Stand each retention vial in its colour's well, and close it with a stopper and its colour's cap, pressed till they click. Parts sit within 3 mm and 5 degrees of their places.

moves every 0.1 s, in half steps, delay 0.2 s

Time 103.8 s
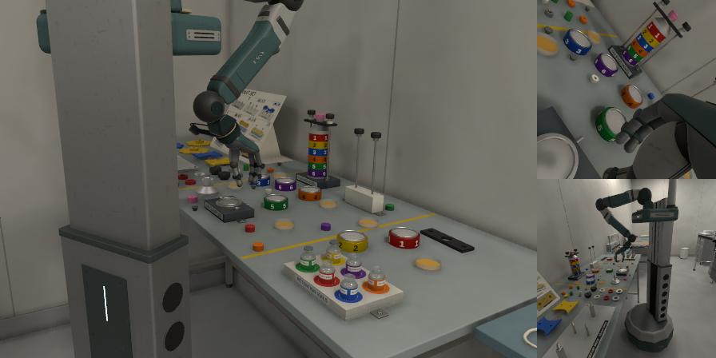C515 R484583554506600497572497570030t515524625i524569625m507569626e511464569

R427502514500460500500
R431502512500462500500
R433504510500462500500
R437510509500460500500
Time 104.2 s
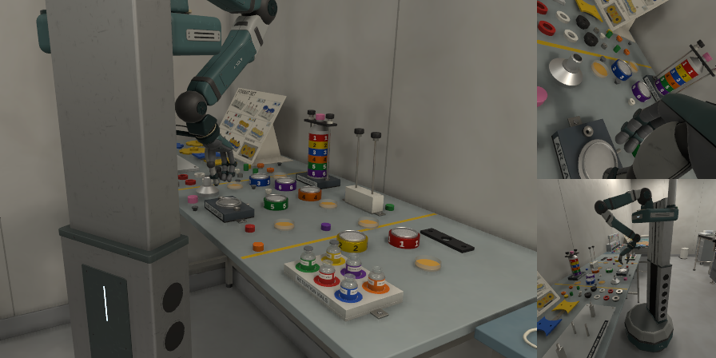C515 R466583557507600498546498589030t515524625i524569625m507569626e489473588

R439522509498460500500
R443532509500462500500
R457544506500472500500
R474550504500482500500
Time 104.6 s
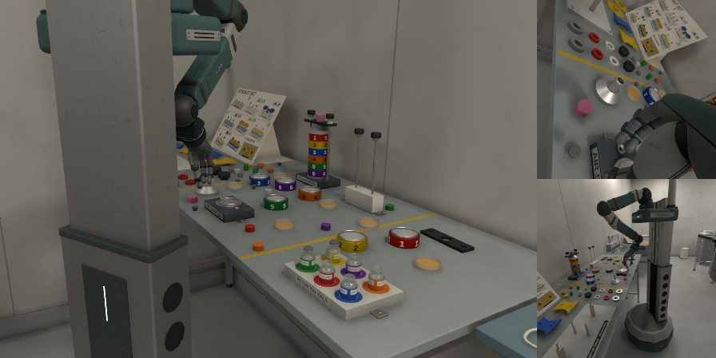C515 R454587559508600500520498598030t515524625i524569625m507569626e468479596

R488534503
hold
hold
R498500500500500500500
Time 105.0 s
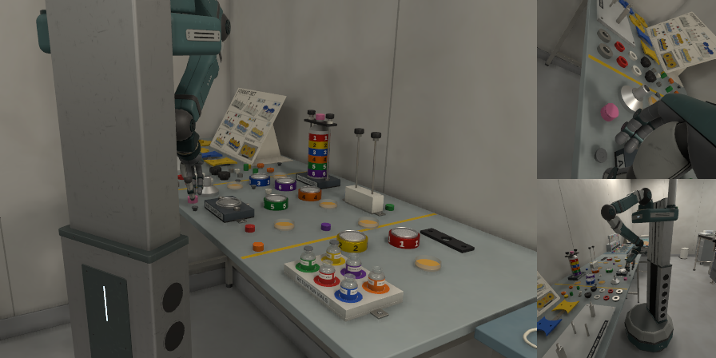C515 R450594560508600501512498599030t515524625i524569625m507569626e461484596

hold
R500504502t500501500i500499500m500499500
R499524510500498500500t500505499i500498500m500497499
R499544516500496500500t500503500i500497500m500497500
R499550514t500504499m500498499
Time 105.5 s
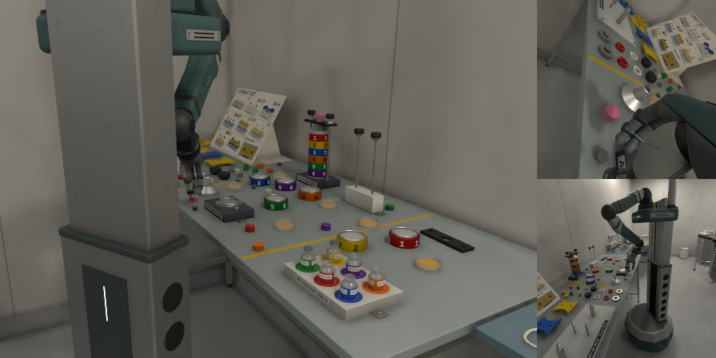C515 R450595560508600501511498599029t515525625i524569625m507568626e460485596

R499540508t500499500i501500500m499500500
R500524502t499500500i500499500m500499500
hold
hold
